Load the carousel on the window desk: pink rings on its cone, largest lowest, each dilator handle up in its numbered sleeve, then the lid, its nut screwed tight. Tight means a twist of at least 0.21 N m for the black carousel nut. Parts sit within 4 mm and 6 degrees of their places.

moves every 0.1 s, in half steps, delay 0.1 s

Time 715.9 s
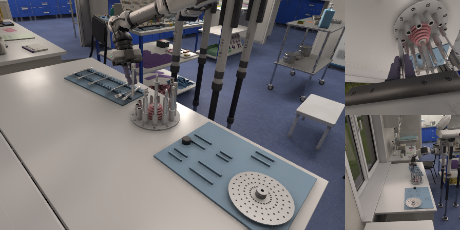C532 R471601454533580449584500555011e529513456

R529500456
R513500478
R504500493501500498500
hold
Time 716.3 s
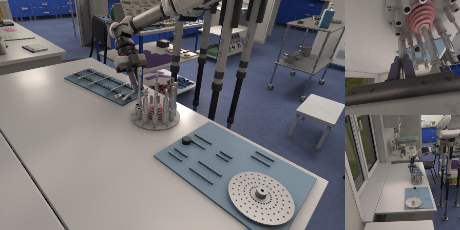C532 R477601445536577447582501557011e532512457

R500500500
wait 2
R498502499
R499506497
R499514497
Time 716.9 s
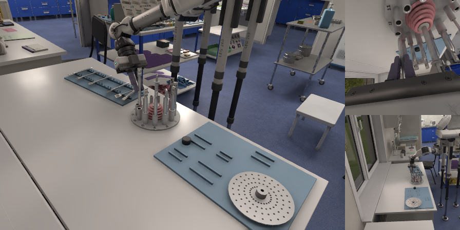C532 R477601445537577447582500557011e532513457

R500522500
R500528500
R498532499
R500538500
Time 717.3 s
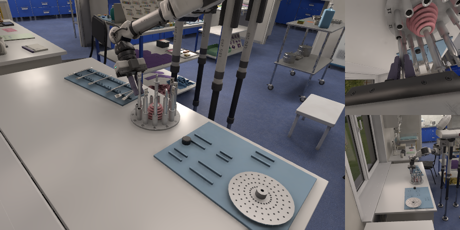C532 R477606445537577447582500557011e530516455

R500542500
R500542500
R499536502
R499524502
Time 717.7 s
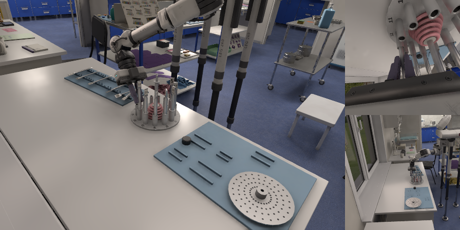C532 R477615445537577447582500557011e528522454

R500514500
hold
hold
R500502500500500500510
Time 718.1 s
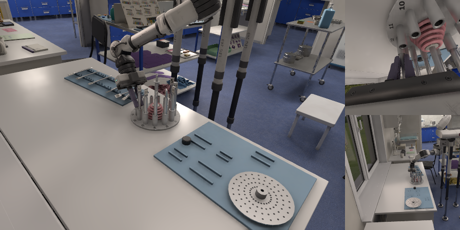C532 R477618445537576447582500557011e527523454

R500502500500500500508
hold
hold
hold
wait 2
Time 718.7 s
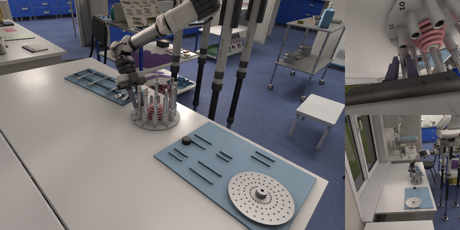C532 R477618445537576447582500557019e527523453

hold
R495490506
R490480515
R484470523504502502500e504490502
R480470526509506504500
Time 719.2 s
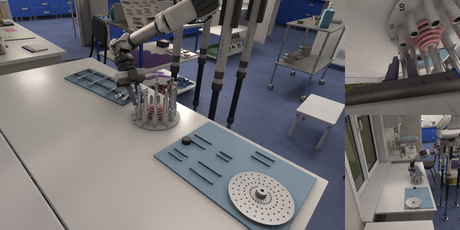C532 R475614448536577448582500557019e527522454

R482482527521516512500
R484500528533526519500
R484512537546532525500
R480518550553536524500
